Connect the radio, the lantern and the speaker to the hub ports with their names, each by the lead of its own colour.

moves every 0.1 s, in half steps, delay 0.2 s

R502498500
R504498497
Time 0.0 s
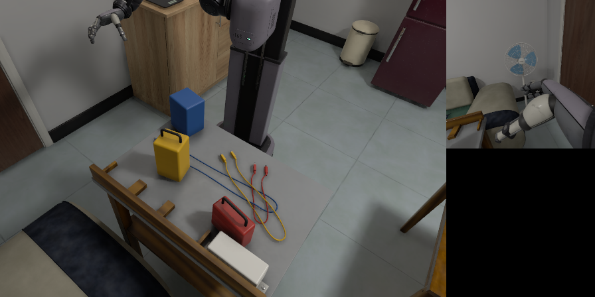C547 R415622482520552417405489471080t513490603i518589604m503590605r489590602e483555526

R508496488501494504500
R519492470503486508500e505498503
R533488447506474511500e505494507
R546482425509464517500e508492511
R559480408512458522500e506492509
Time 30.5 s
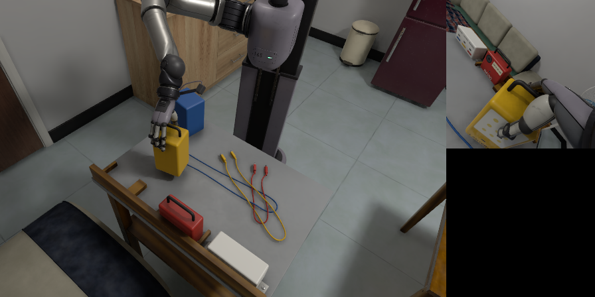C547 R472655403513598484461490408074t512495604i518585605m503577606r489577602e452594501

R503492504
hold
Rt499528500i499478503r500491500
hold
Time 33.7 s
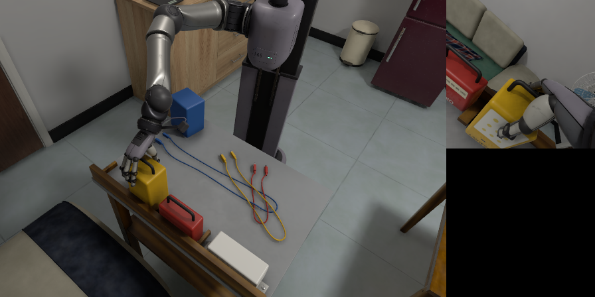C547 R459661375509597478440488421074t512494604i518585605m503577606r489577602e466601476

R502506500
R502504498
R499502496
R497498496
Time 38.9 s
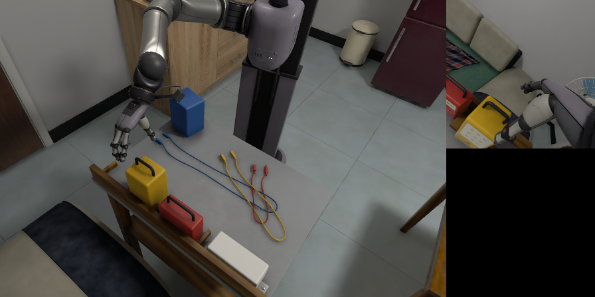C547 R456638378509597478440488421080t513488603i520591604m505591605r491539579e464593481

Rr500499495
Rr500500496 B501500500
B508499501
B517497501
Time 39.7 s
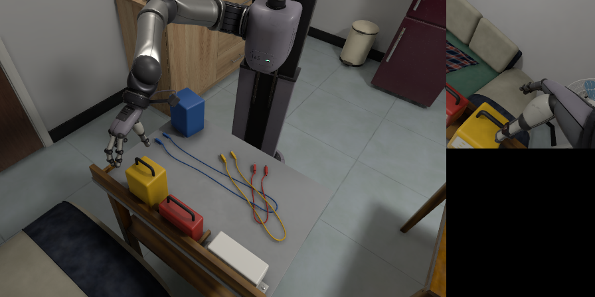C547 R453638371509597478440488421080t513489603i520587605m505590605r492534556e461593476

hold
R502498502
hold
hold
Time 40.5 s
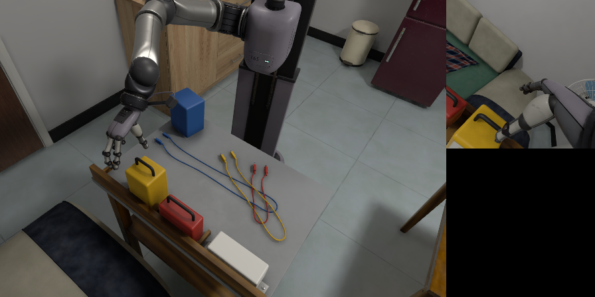C547 R453638371509597478440488421080t513489603i520587605m505590605r492533556e461593475

R571492498502540441500t500511501i500490500m500488500
R577486499503546435500i500489500m500488500
R577480501507550434500t500504499i500488500m500488500
R576476503509552435500t500503498i500490500m500488500
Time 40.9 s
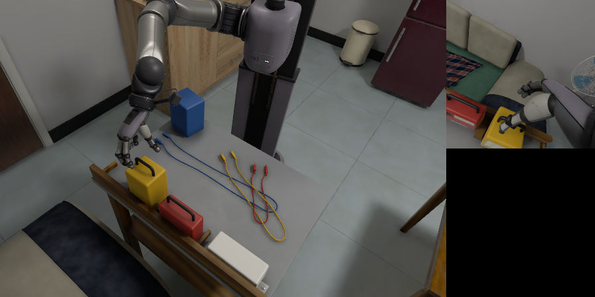C547 R463637370531592475426507433060t513502607i520574606m505576605r492534556e462593473

R574474505513554437500t500507499i500488500m500488500
R570476508516556440500t500510500i500488500m500488500
R569478510518558442500t500511500i500487500m500487500
R566482515521558446500t500511500i500493500m500494500
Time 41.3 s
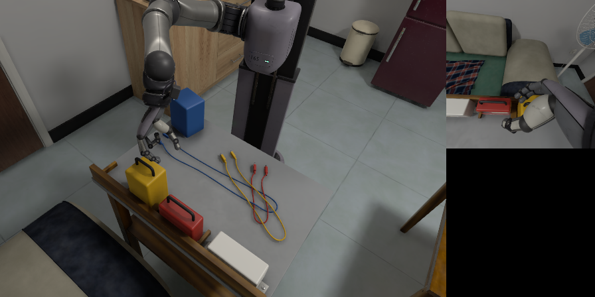C547 R476633370554577466418540459038t513509605i520559606m505560606r492533556e464592471

R564486517525560447500t500512500i500495500m500494500
R560492520528560450500t500512500
R557496523530562452500t500503499i500497499m500497499
R555498525533564456500t501514495i499492497m500492496r500500498
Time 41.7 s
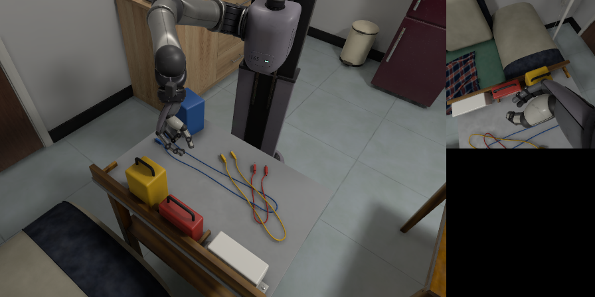C547 R487630372563563454427569494015t513522605i520549606m505550606r492534556e467590470

R553498527536564459500t500503499i500499499m500498499r500501500
R552498532538564463500t501513496i499495498m500495498r500500499
R551498534541564465500t502521491i498491496m499491496r500500498
R547496538543566468500t503525487i498488494m499489493
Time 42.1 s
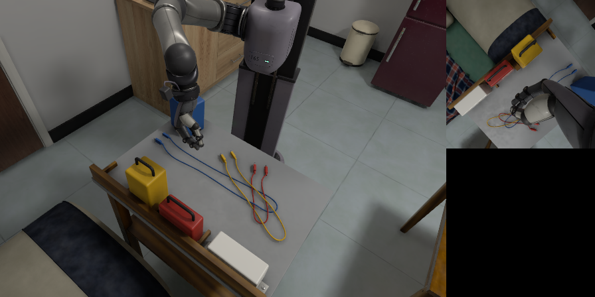C547 R496630376559557442452582532000t514532603i519545604m505545604r492534555e469589468

R546496541545566470500t499493504i501505502m501506503r500500501
R544498545547564476500i500505502m501508504
R545500547549564477500t499490504i499505502r500500502
R543506549550564481500i499502500
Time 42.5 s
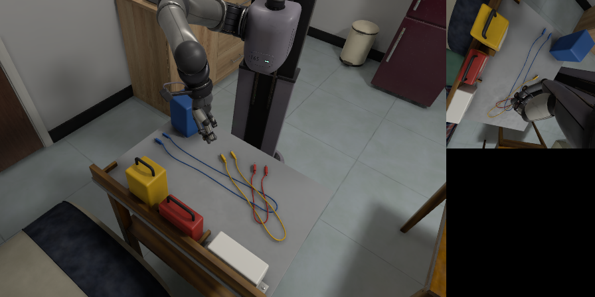C547 R503630382546562437486576564000t514538602i521546605m505543603r492534554e472587467

R543514551552564485500
R542528554555564488500
R540540556555564490500
R539560558556562494500e497520492
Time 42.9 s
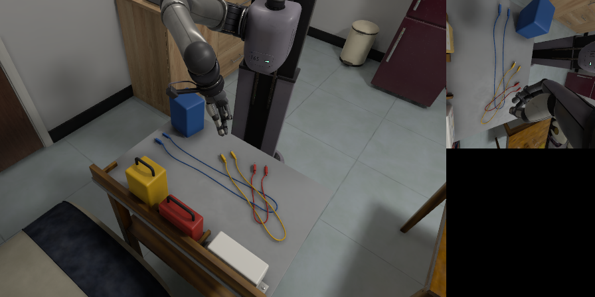C547 R510632390531576442521554582005t513531605i520548605m505548605r492534555e473586467

R539576560558562496500e492532489
R539594562559560500500e489550484
R539606562560560504500e491558481
R537620563562558505500e492576477
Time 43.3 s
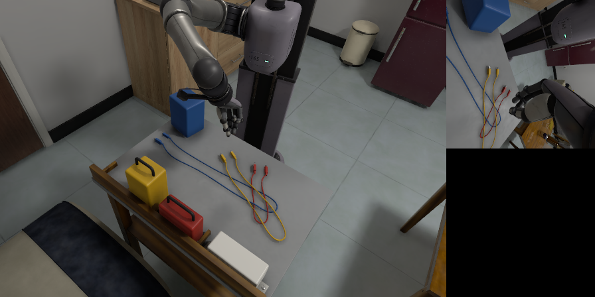C547 R516643401515591462553525581005t513530605i520549605m505548605r492534555e473588465

R537628561560556508500e498576478
R534630557559552510500e504582477
R529626552553544511500e505584483
R523608539540532509500
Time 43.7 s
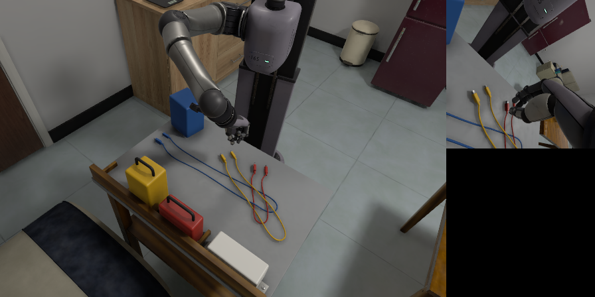C547 R521663412504600493578501563005t513530605i520549605m505548605r492534555e472599462

R515586526525520506500
R508552513
R503524506504506501500
R503506504500502500500
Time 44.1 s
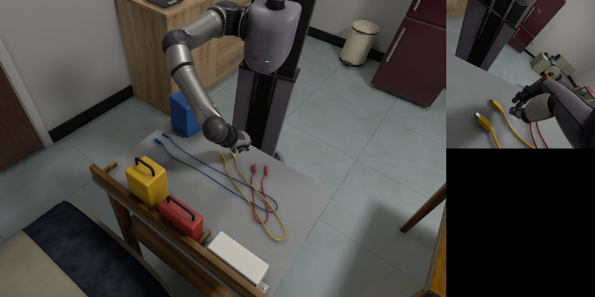C547 R525681419500599515588493547005t513530605i520549605m505548605r492534555e474612459

R502500502
hold
hold
hold
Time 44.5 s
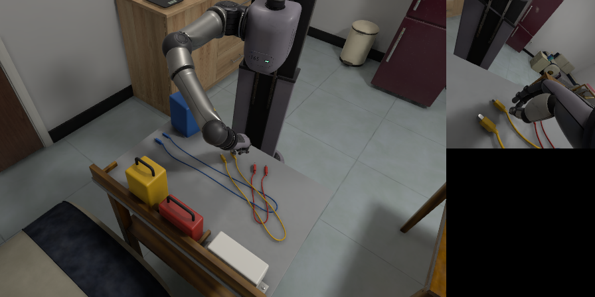C547 R525683419500599516589493546005t513530605i520549605m505548605r492534555e474613459

hold
hold
R500500500
hold
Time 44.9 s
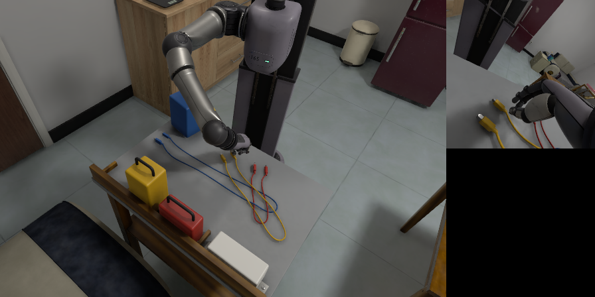C547 R525683419500599516589493546005t513530605i520549605m505548605r492534555e474613459

hold
hold
Rt499494500
Rt498486500
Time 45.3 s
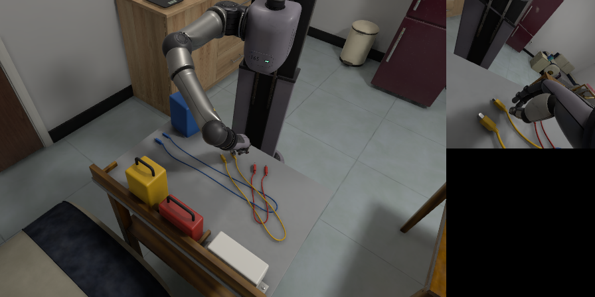C547 R525683419500599516589493546005t513530605i520549605m505548605r492534555e474614459

hold
hold
hold
hold
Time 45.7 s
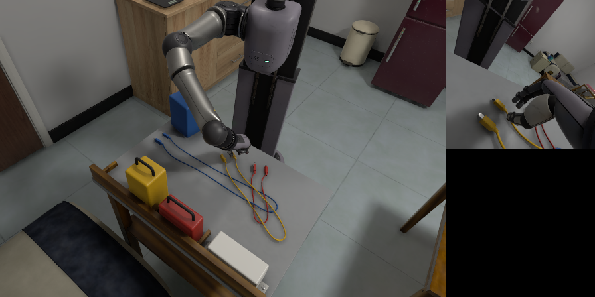C547 R525683419500599516589493546017t511518605i520549605m505548605r492534555e474614459

hold
hold
hold
R504506510
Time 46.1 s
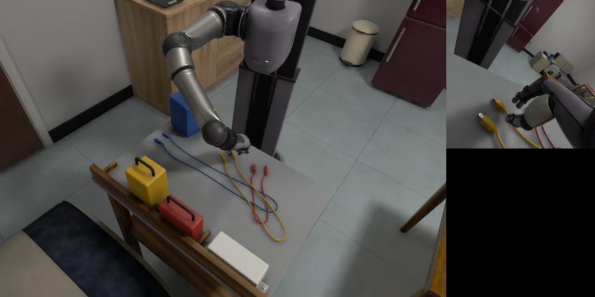C547 R525683419500599516589493546019t511517605i520549605m505548605r492534555e474614459

R505516517500502500500
R506528521
R505532519500504500500
R504534511
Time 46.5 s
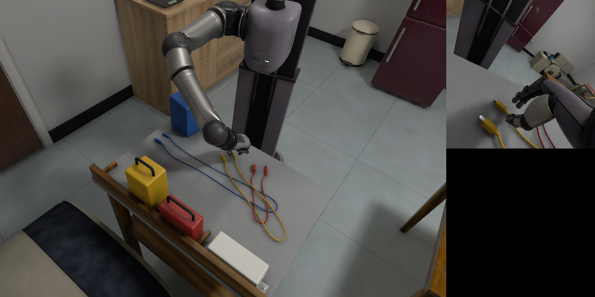C547 R525685420500599516589493545019t511517605i520549605m505548605r492534555e473614459

R501532506
R498526500
R496518499
hold
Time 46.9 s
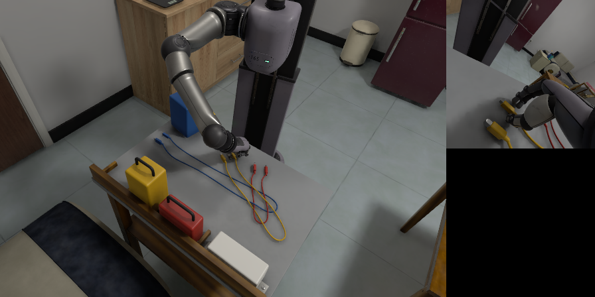C547 R525691422500599516589492544019t511517605i520549605m505548605r492534555e473616459

R498510500t500498500
Rt501496500
Rt501494500
Rt501492501
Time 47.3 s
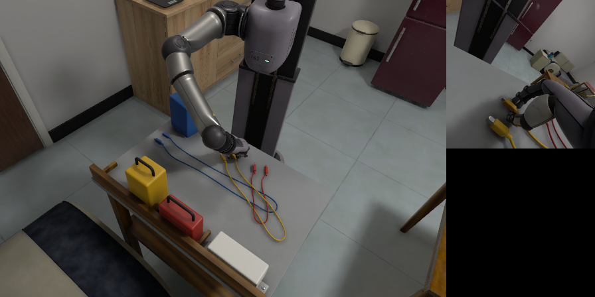C547 R525691422500599515590493544017t511519604i520549605m505548605r492534555e473617459

Rt501494501
Rt502497501
R498504500t503499501
R498500500t503500501
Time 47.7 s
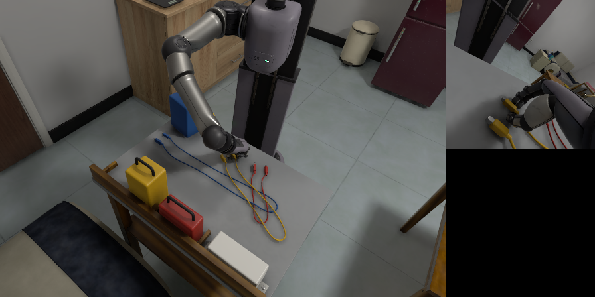C547 R525691422500599515589493544017t512518604i520549605m505548605r492534555e473617459

R498496502t504501501
hold
R500496502500500500500t501495501
Rt499493500
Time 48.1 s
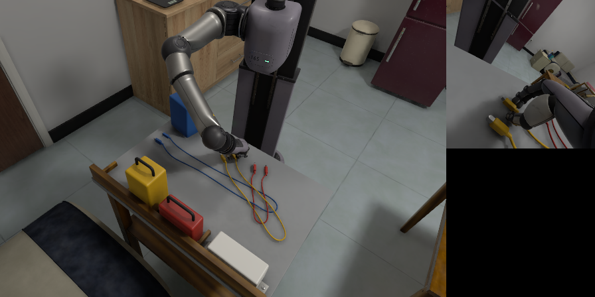C547 R525691422500599515589493544016t514519604i520549605m505548605r492534555e473617459

Rt499496500
Rt500500499
R502498502t500502500
Rt501508500
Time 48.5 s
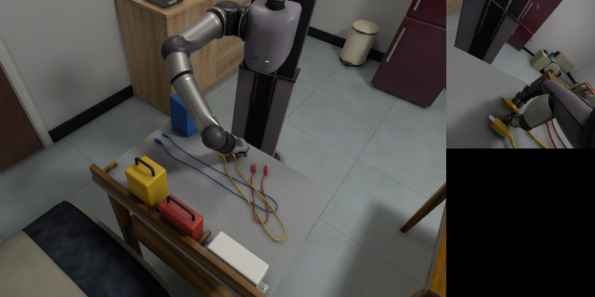C547 R525691422500599515589493544021t514514605i520549605m505548605r492534555e473617459

Rt502519499
Rt502521498
Rt502518497
Rt501515496
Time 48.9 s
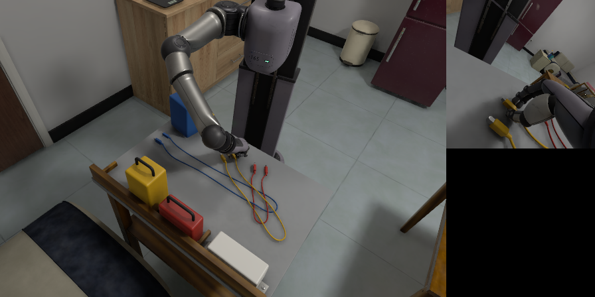C547 R525691422500599515589493544009t516527604i520549605m505548605r492534555e473617459

Rt501519493
Rt500523490
Rt499525487i499495499
Rt499525485
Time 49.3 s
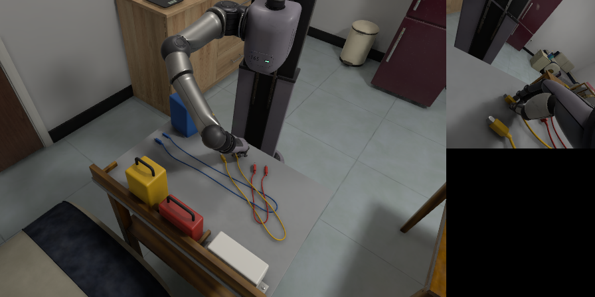C547 R525691422500599515589493544002t517538603i521554607m506551607r492534555e473617459

Rt498522485i499490497
Rt498518486
hold
hold
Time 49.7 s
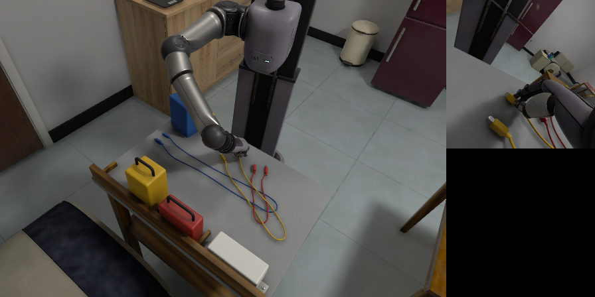C547 R525690422500599515589493544000t514546600i521560607m506557608r492534555e473617459

hold
Rt497487508
hold
R502494500
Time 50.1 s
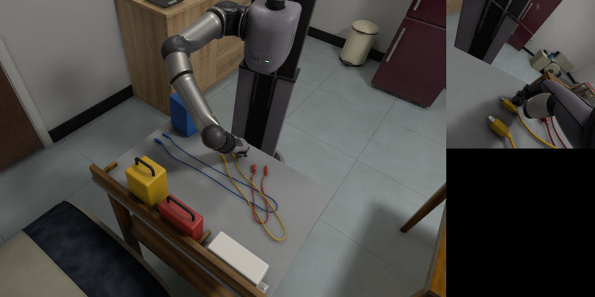C547 R525691422500599515589493544000t513555593i521551605m506553607r492534555e473617459

R502486500
R502470500
R500454502
R500442502
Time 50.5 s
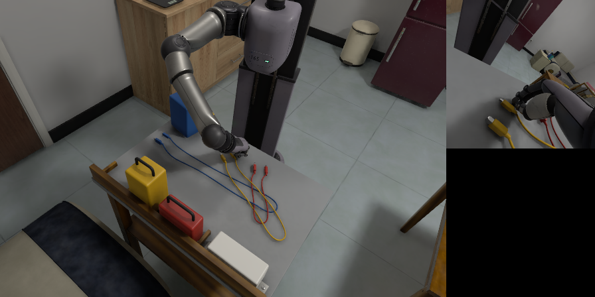C547 R525690422500599515589493544000t510544600i520548604m505550606r492534555e473617459

R502440502
R502452502
R502470502
hold
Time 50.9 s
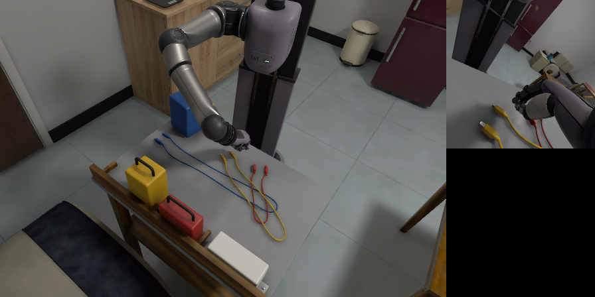C547 R525681422500599515589493544000t510544600i520548604m505550606r492534555e471612461

hold
hold
hold
Rt500499500
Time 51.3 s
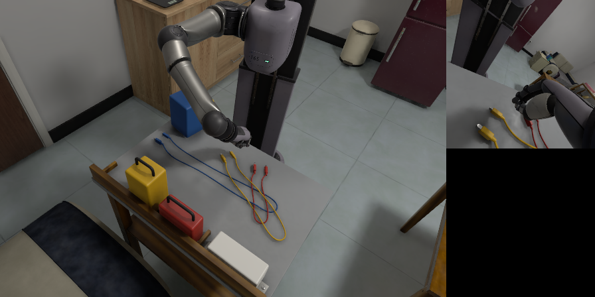C547 R525678422500599515589493544000t510544600i520548604m505550606r492534555e471610461

hold
hold
Rt500500501
hold
